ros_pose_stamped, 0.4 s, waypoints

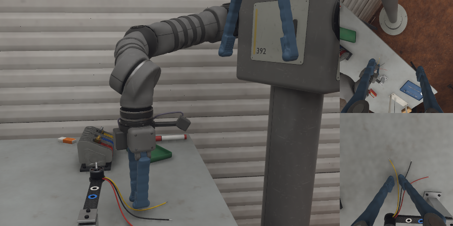R 558 65 849, 0 0 -100, 21 98 -1, 13. L 373 183 1144, 0 0 -100, -15 99 0, 124. Camera 829 619 1184, -51 -82 -24, -85 53 0
right_pose: {position: {x: 0.5583, y: 0.0650, z: 0.8491}, orientation: {x: -0.108, y: -0.994, z: 0.003, w: 0.002}}
right_gripper: {position: 0.0131}
left_pose: {position: {x: 0.3733, y: 0.1833, z: 1.1441}, orientation: {x: -0.075, y: 0.997, z: 0.000, w: 0.000}}
left_gripper: {position: 0.1240}

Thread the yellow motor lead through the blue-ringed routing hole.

right_pose: {position: {x: 0.5590, y: 0.0641, z: 0.8275}, orientation: {x: -0.107, y: -0.994, z: 0.001, w: -0.001}}
left_pose: {position: {x: 0.3732, y: 0.1833, z: 1.1441}, orientation: {x: -0.075, y: 0.997, z: 0.000, w: 0.000}}
